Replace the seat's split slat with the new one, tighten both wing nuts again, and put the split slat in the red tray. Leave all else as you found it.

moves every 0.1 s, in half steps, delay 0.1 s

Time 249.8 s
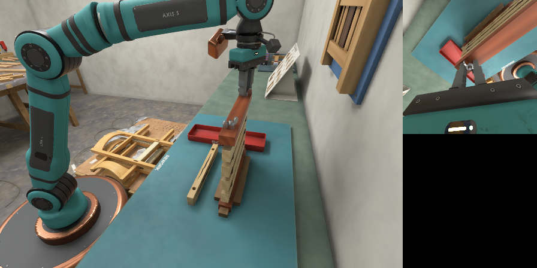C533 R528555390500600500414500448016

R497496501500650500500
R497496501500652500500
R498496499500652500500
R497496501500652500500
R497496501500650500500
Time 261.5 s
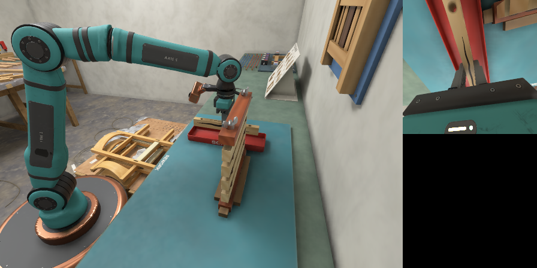C533 R518603423500600500465500406019

hold
hold
R500518500500498500500
R499538502
R499556502
R499558502
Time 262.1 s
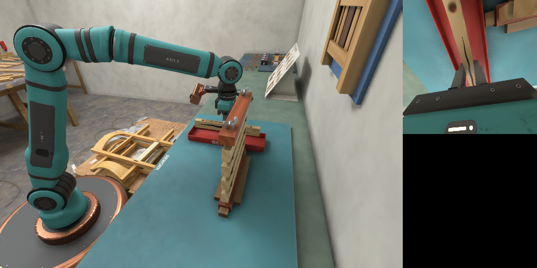C533 R519607423500600500466500406019

R497550501
R498536499
R497520498
hold
hold
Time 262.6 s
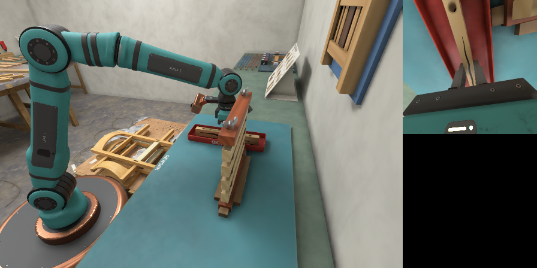C533 R519616423500600500466500406019

hold
hold
R497498501500500500517
hold
hold
R498496499
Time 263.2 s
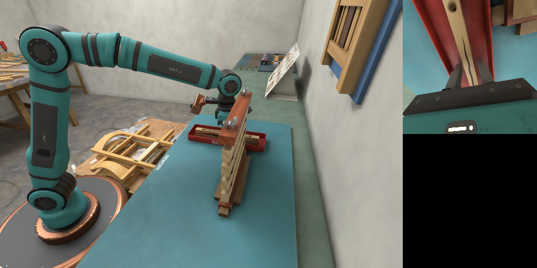C533 R518616423500600500466500406036

R498482499
R498456499
R492426502
R482402505
R463396511
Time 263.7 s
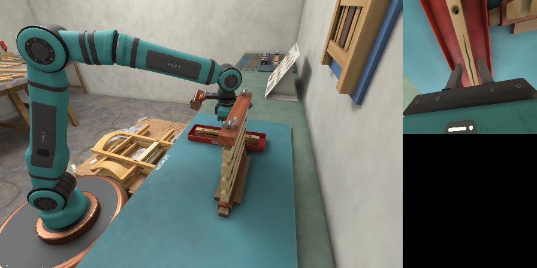C533 R518607423500600500466500406036

R440402520
R420414525
R409422530
R413434528
R425446524
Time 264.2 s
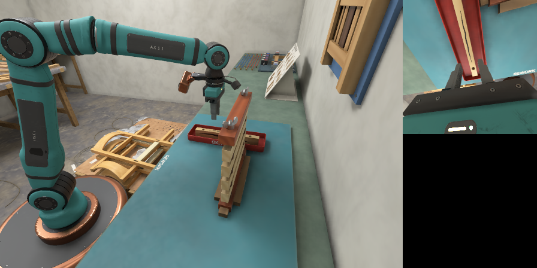C533 R506592428500600500466500406036

R445462516
R468478507
hold
R494494501
hold
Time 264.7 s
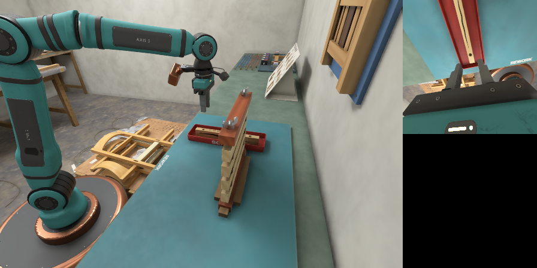C533 R497586431500600500466500406036

hold
hold
hold
hold
hold
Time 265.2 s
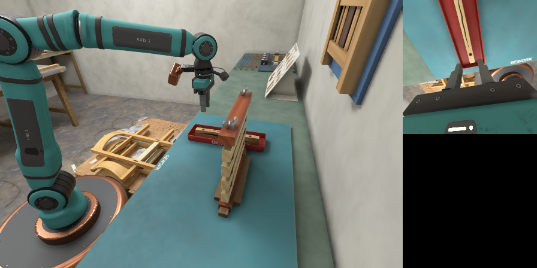C533 R497586431500600500466500406036

hold
hold
hold
hold
hold
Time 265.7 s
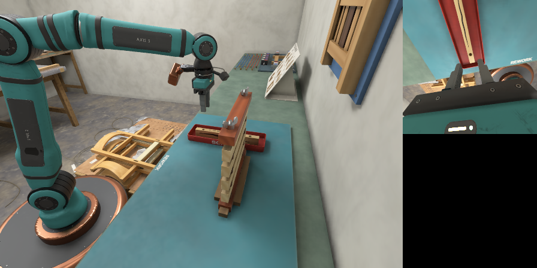C533 R497586431500600500466500406036

done
